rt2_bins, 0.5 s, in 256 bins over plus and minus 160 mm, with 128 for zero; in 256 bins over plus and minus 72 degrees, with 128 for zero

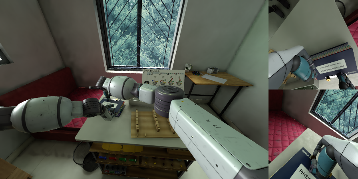R 913 232 53, 0 0 -100, 100 -4 0, 2, tips 23 42 133, 27 74 136, 9 54 79. L 764 167 76, 94 -25 -25, 30 19 94, 0, tips 22 -43 153, 24 -72 155, 9 -54 93. Base. Head 0 32. Camera 241 0 573, 85 0 -53, 0 -100 0

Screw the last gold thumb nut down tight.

0 128 127 128 128 128 106 255 128 126 129 128 130 129 128 128 128 128 128 128 128 128 128 238 128 128 128 128 128 128 128 128 128 128 128 128 128 128
